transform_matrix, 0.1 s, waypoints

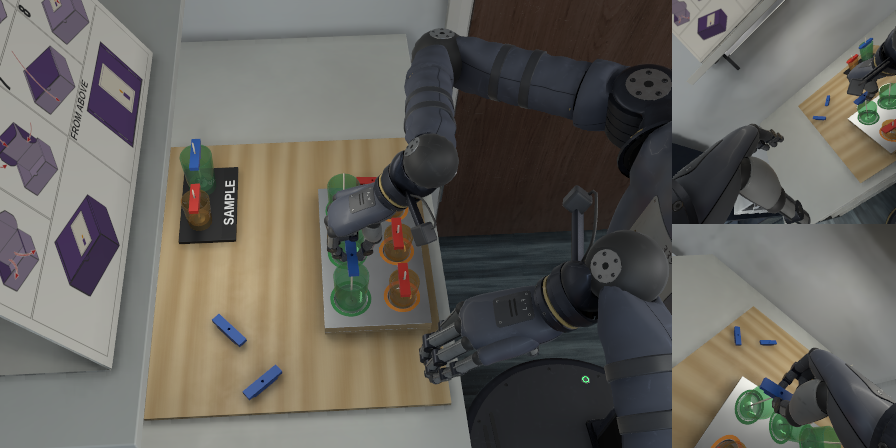R 514 -116 169, 0 0 -100, 100 -4 0, 4, tips 15 34 124, 16 60 125, 7 45 63, -10 42 56, -22 42 51. L 395 143 344, 0 0 -100, -100 9 0, 96, tips 15 12 123, 21 -106 124, 4 -106 125, -13 -107 122, -28 -104 102. Camera 595 517 1140, -5 -58 -81, -100 10 0
right matrix: 0.044 0.999 0.000 0.514 0.999 -0.044 0.001 -0.116 0.001 0.000 -1.000 0.169; gripper: 0.004; thumb: 0.015 0.034 0.124; index: 0.016 0.060 0.125; middle: 0.007 0.045 0.063; ring: -0.010 0.042 0.056; little: -0.022 0.042 0.051
left matrix: -0.086 -0.996 -0.003 0.395 -0.996 0.086 -0.003 0.143 0.003 0.003 -1.000 0.344; gripper: 0.096; thumb: 0.015 0.012 0.123; index: 0.021 -0.106 0.124; middle: 0.004 -0.106 0.125; ring: -0.013 -0.107 0.122; little: -0.028 -0.104 0.102

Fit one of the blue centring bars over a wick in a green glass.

right matrix: 0.047 0.999 -0.002 0.514 0.999 -0.047 -0.004 -0.117 -0.004 -0.002 -1.000 0.166; gripper: 0.001; thumb: 0.016 0.044 0.121; index: 0.017 0.050 0.121; middle: 0.006 0.045 0.063; ring: -0.010 0.041 0.057; little: -0.021 0.040 0.053
left matrix: -0.086 -0.996 -0.003 0.395 -0.996 0.086 -0.002 0.142 0.003 0.003 -1.000 0.344
